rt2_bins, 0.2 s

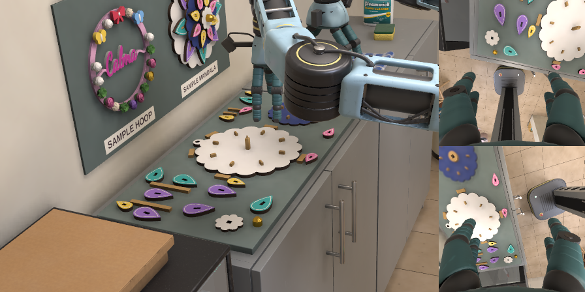R 393 -252 249, 0 0 -100, -91 40 0, 112, tips 19 -66 131, 19 66 131, -19 66 131, -19 -66 131. L 468 -30 249, 0 0 -100, 0 -100 0, 112, tips 19 66 131, 19 -66 131, -19 -66 131, -19 66 131. Base. Camera 209 1141 747, 27 -86 -44, -96 -26 -9

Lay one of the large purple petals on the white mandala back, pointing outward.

0 128 127 128 128 128 128 0 128 128 128 128 128 128 128 128 128 128 128 128 128 127 128 129 128 128 0 128 128 128 128 128 128 128 128 128 128 128 128 156 95 117
